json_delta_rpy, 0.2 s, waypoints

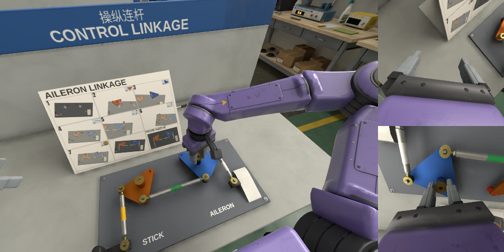R 404 -163 70, 1 0 -100, -30 96 0, 30. L 492 367 148, 32 -42 -85, -79 -61 0, 94. Base. Head -20 46. Camera 126 -27 541, 65 -24 -72, -34 -94 0

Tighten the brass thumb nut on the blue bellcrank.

{"right": {"position": {"x": -0.6, "y": 0.4, "z": 0.6}, "rotation": {"roll": 0.0, "pitch": 0.0, "yaw": -32.2}, "grip": 0.00}, "left": {"position": {"x": 0.0, "y": 0.1, "z": 0.0}}, "base": {"forward": -0.1, "left": 0.0, "turn_left": 0.0}}
